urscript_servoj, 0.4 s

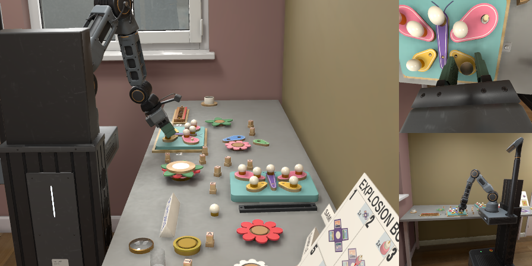R joints 30 36 130 -110 25 -25, 363 -264 60, 11 -52 -85, -98 -19 0, 37. Torso joints 519. Base. Camera -1394 -434 612, 95 3 -30, 3 -100 -2
servoj([0.5298, 0.6202, 2.2766, -1.9113, 0.4346, -0.4359])
rq_move(155)
set_torso([0.519])
set_base([0.000, 0.000, 0.0000])

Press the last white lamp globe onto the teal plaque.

servoj([0.5396, 0.5390, 2.3053, -1.7988, 0.4181, -0.5600])
rq_move(120)
set_base([0.000, 0.000, -0.0003])
